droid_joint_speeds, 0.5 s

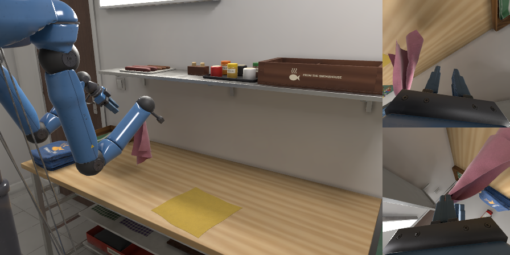R joints 5 4 120 49 -70 -100, 574 -96 360, 68 66 -33, -57 18 -80, 2. L joints -7 15 120 11 -94 -44, 594 113 340, 61 -26 -75, 70 62 36, 30. Torso joints 806. Base. Camera -509 -1057 724, 80 51 -30, 53 -84 -2

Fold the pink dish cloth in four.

[-0.12, 0.06, 0.33, -0.59, -0.29, 0.18, 0.99, 0.25, -0.16, 0.00, 0.56, 0.08, -0.40, 0.68, 0.000, 0.000, 0.000, 0.000]
